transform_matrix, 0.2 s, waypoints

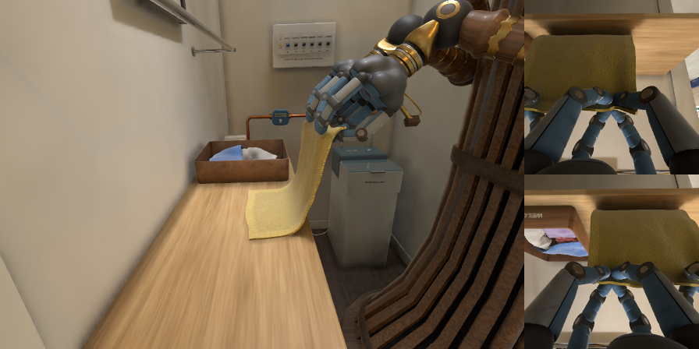R 415 -62 1081, 74 0 -67, 47 71 52, 9, tips 0 -17 178, 15 -2 176, -1 12 175, -11 1 174. L 416 82 1081, 74 0 -67, -47 70 -53, 8, tips 0 16 176, 14 3 175, 0 -12 174, -11 -1 173. Base. Camera 534 632 1202, 3 -93 -36, -100 -2 -3
right matrix: -0.473 0.475 0.743 0.415 0.707 0.708 -0.003 -0.062 -0.527 0.523 -0.670 1.081; gripper: 0.009; thumb: 0.000 -0.017 0.178; index: 0.015 -0.002 0.176; middle: -0.001 0.012 0.175; ring: -0.011 0.001 0.174
left matrix: -0.472 -0.473 0.744 0.416 -0.711 0.704 -0.004 0.082 -0.521 -0.531 -0.668 1.081; gripper: 0.008; thumb: 0.000 0.016 0.176; index: 0.014 0.003 0.175; middle: 0.000 -0.012 0.174; ring: -0.011 -0.001 0.173
base: 0.000 0.000 0.000

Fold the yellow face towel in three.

right matrix: -0.475 0.474 0.742 0.413 0.706 0.709 -0.001 -0.061 -0.526 0.523 -0.670 1.081; gripper: 0.000; thumb: 0.000 -0.006 0.172; index: 0.003 0.000 0.169; middle: 0.000 0.003 0.170; ring: -0.002 0.000 0.169
left matrix: -0.472 -0.473 0.744 0.412 -0.711 0.704 -0.004 0.082 -0.521 -0.531 -0.668 1.081; gripper: 0.000; thumb: 0.000 0.009 0.172; index: 0.005 0.000 0.169; middle: 0.000 -0.005 0.170; ring: -0.005 0.000 0.169
